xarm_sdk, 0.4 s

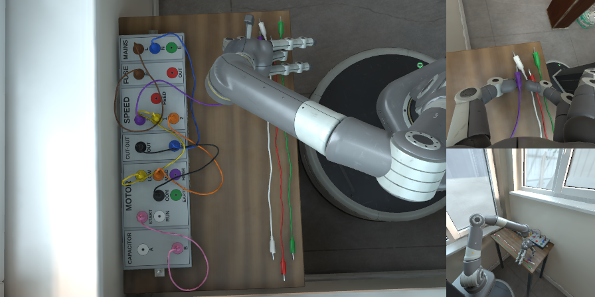R 370 -329 21, -46 -34 -82, -76 62 17, 15, tips 0 -20 158, 30 122 159, 0 18 160, -30 123 159. Base. Camera 614 12 1373, -4 -11 -99, -90 43 -1
arm.set_servo_cartesian([369.8, -329.4, 21.2, 168.3, -33.4, -122.7])
arm.set_gripper_position(86)
arm.move_thumb(0.0, -20.3, 157.8)
arm.move_index(30.3, 122.1, 159.3)
arm.move_middle(0.0, 18.4, 159.8)
arm.move_ring(-30.3, 122.8, 158.7)
base.move(0.0, 0.0, 0.0)

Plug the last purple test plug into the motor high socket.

arm.set_servo_cartesian([370.1, -329.2, 7.9, 168.3, -33.4, -122.7])
arm.set_gripper_position(84)
arm.move_thumb(0.0, -20.7, 158.1)
arm.move_index(30.3, 125.8, 155.8)
arm.move_middle(0.0, 18.2, 159.6)
arm.move_ring(-30.3, 125.3, 156.3)
